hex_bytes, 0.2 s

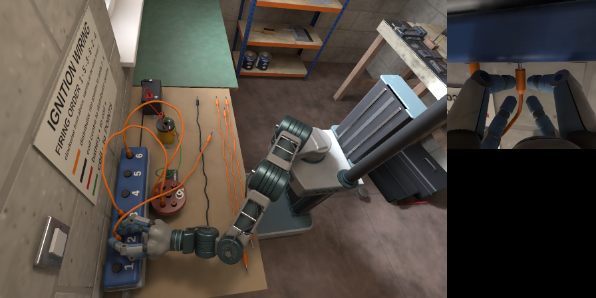R -212 732 147, -99 11 5, -11 -73 -67, 31, tips 0 -25 158, 25 0 157, 0 25 157, -25 0 157. Base. Camera 1715, 11 83 55, 99 -14 0

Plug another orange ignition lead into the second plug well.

7ED80480B87A8677DBCEF800800800800800800800800800800800800800800800
